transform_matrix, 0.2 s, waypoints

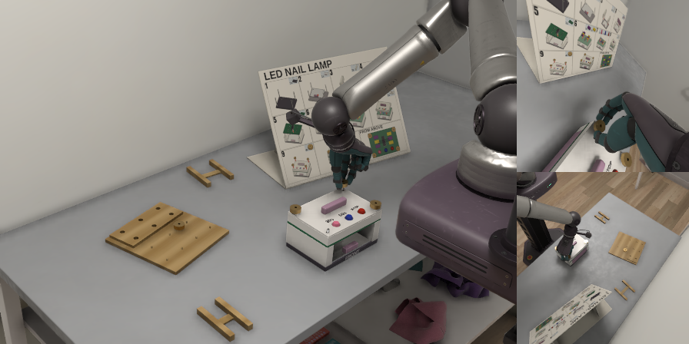R 470 -121 117, -2 -2 -100, 23 -97 1, 17, tips 15 30 124, 24 62 125, 6 62 125, -10 43 56, -22 42 51. Base. Camera -356 961 891, 62 -61 -49, -69 -73 3
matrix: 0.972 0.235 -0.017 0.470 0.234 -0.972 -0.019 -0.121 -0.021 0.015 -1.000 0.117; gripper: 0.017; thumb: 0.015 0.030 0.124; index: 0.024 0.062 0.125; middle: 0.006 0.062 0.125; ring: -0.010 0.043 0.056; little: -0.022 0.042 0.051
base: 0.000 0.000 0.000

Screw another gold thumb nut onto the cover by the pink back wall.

matrix: 0.939 0.343 -0.016 0.469 0.342 -0.939 -0.021 -0.121 -0.022 0.014 -1.000 0.114; gripper: 0.003; thumb: 0.015 0.041 0.121; index: 0.023 0.058 0.123; middle: 0.006 0.056 0.123; ring: -0.010 0.044 0.056
